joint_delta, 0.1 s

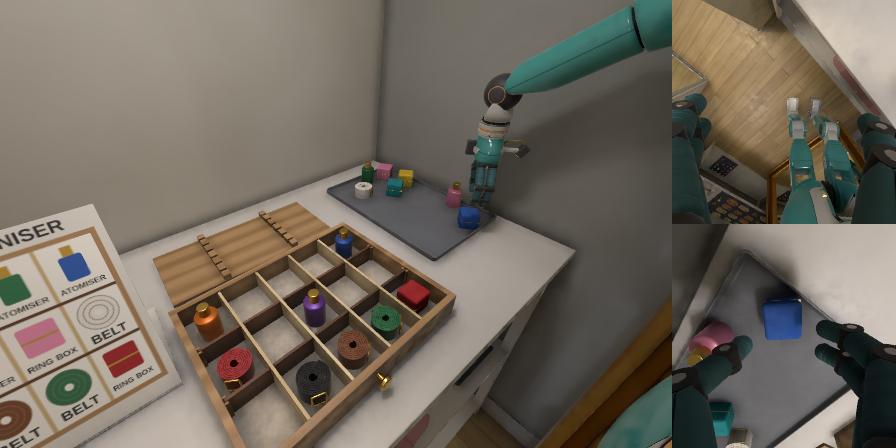R joints 66 134 -105 98 121 -56 -124, 119 -678 939, 0 2 -100, 3 100 2, 55, tips 0 -37 145, 12 36 147, -12 35 147. L joints 101 65 -78 98 -75 90 -35, 465 201 1062, 1 0 -100, 0 -100 0, 126, tips 0 75 145, 12 -74 147, -12 -74 147. Torso joints 487. Base. Camera 339 27 1323, 15 -80 -58, -98 -17 -2

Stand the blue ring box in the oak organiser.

R500484476497503527498501t500500500i500500500m500500500 B500500500
